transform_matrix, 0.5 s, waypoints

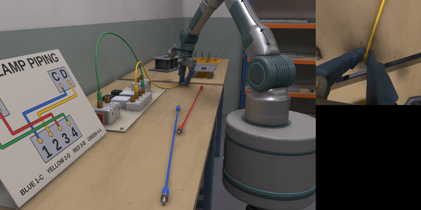R 473 -435 12, 14 -6 -99, 89 -42 15, 14. Base. Camera 21 1154 374, 33 -90 -28, -94 -35 0
matrix: 0.427 0.894 0.136 0.473 0.904 -0.422 -0.061 -0.435 0.003 0.150 -0.989 0.012; gripper: 0.014
base: 0.000 0.000 0.000

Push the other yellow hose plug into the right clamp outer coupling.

matrix: 0.426 0.894 0.136 0.474 0.905 -0.423 -0.056 -0.435 0.007 0.147 -0.989 0.018; gripper: 0.000
